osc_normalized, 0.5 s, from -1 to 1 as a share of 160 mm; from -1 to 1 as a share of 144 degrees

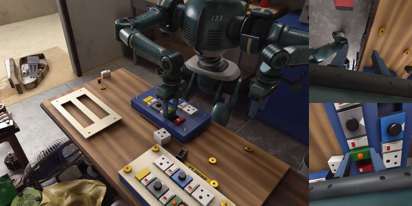R 449 54 82, 1 1 -100, -98 19 -1, 44. L 328 341 136, 1 0 -100, 98 -20 1, 56. Base. Camera 1070 424 672, -64 -46 -61, -58 81 0

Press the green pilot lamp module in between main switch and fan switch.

[-0.004, 0.000, -0.077, 0.000, 0.000, 0.000, 0.38, 0.000, 0.000, 0.000, 0.000, 0.000, 0.000, -0.01, 0.000, 0.000, 0.000]
